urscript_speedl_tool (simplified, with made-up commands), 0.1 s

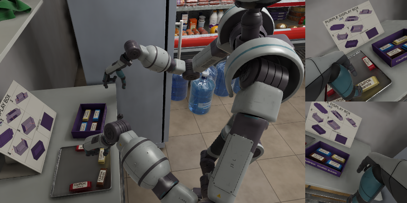R -231 809 1103, 1 99 -10, -100 1 7, 56, tips 22 6 153, 21 110 155, 9 54 93. L -260 879 666, -1 99 17, 100 1 2, 21, tips 21 -29 153, 22 -87 155, 9 -54 93. Base. Camera 948, 0 65 76, 100 1 0

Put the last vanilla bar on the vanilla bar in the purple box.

right: speedl(in_tool([0.000, 0.000, 0.000, 0.00, 0.00, 0.00]), a=5)
right: rq_move(136)
right: set_thumb([0.000, 0.000, 0.000])
right: set_index([0.000, 0.000, 0.000])
right: set_middle([0.000, 0.000, 0.000])
left: speedl(in_tool([0.068, 0.021, 0.064, 0.02, 0.00, -0.08]), a=5)
left: rq_move(211)
left: set_thumb([0.000, 0.000, 0.000])
left: set_index([0.000, 0.000, 0.000])
left: set_middle([0.000, 0.000, 0.000])
set_base([0.000, 0.000, 0.00])
